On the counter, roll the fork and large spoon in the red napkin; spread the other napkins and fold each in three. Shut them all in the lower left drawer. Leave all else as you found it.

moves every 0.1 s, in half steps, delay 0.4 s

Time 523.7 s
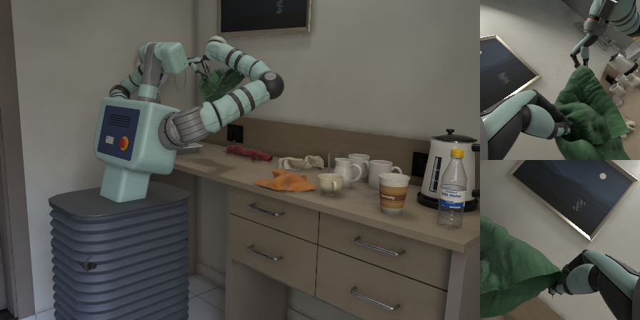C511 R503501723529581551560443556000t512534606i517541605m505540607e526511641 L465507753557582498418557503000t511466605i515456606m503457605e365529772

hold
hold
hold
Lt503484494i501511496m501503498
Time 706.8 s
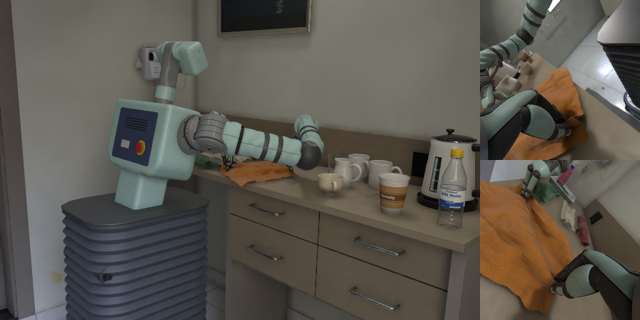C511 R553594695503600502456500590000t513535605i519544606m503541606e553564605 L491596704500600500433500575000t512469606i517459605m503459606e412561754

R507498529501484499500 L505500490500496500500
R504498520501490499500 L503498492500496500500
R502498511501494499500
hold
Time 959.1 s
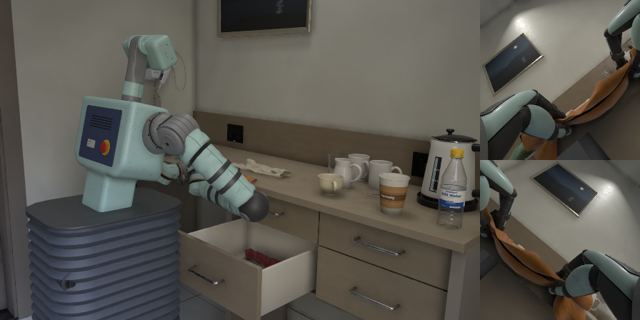C511 R497601669547557567543419539001t513533606i518546607m503548606e512596571 L474601695571557542458581460002t513468606i518455606m503452606e378598718

hold
hold
hold
hold
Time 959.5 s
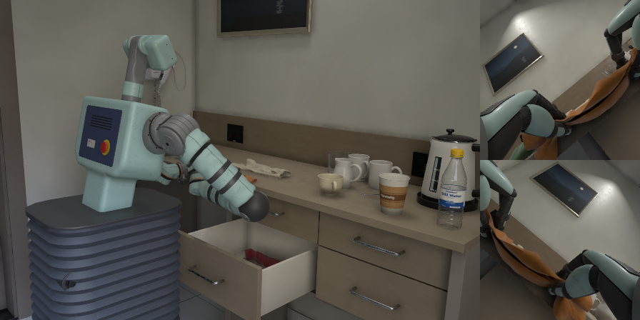C511 R497601669547557567543419539001t511532606i514545606m503547606e512596571 L474600695571557542458581460001t513468606i520456606m503454606e378598718

R500500500497500503500 L499500499498502504500
R499496499494500505500 L497498497495502507500
R497492497492500509500e504496504 L497494497492500509500e505498503
R496486496489500512500 L496488496489498512500
R496482496488500513500 L493486495488500513500
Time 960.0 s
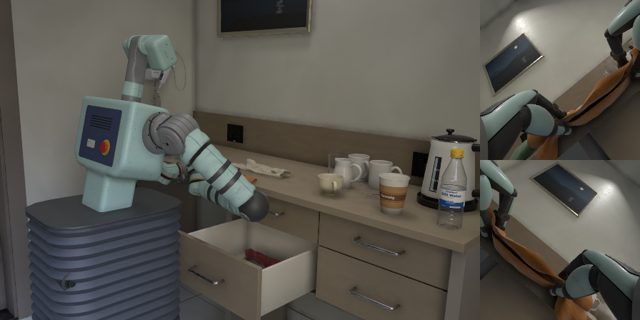C511 R497601669547557567543419539001t510532606i514545606m504546605e512596571 L474600695571557542458582460000t513469606i522458605m503454606e378598718

R495482494488500511500 L493484495488500513500
R495484494488500511500 L495482497488500513500
R496484496488502513500 L496484496488500513500
R497484497488502513500 L496484496489500512500
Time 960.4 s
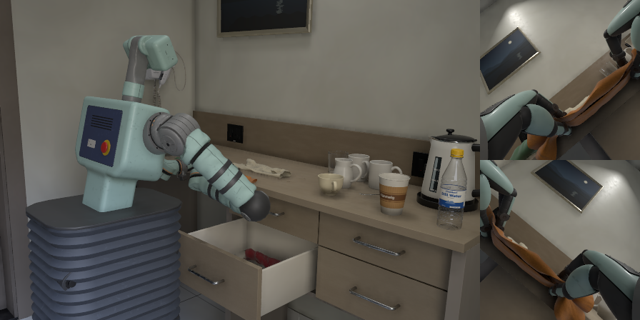C511 R497599669542566563549425545000t511532606i514544606m504546605e512596572 L473599694566565538452575455000t511468606i522459605m503455606e378598718

R497486497489500512500 L496484498489500512500e513502497
R497486497489500512500e499500514 L496484498489500512500e514502495
R497484497489500512500 L497486497489500512500e516506491
R495484497489500512500 L496486496488500513500e518510487
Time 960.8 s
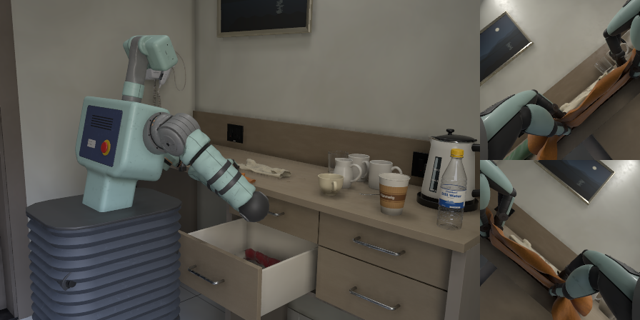C511 R496596668536575556556435551000t511532606i514544606m504545605e511598574 L472596693559575531444565448000t511467606i522459605m503455606e380599716

R496486496489500512500 L495486497489500512500e516510485
R497488497491500508500 L496488498491500508500e513506488
R499492499494500505500 L497492497494500505500e510504494
R499494499 L499494499e506500498
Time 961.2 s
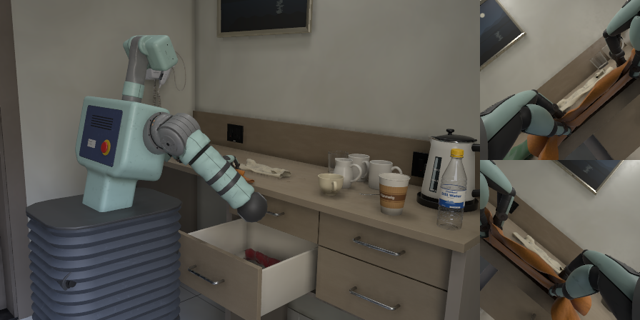C511 R495594667528582549562445556000t511532606i514544606m504545605e510599577 L472594692551583524438554443000t511467606i522459605m503455606e384601714

hold
hold
hold
hold
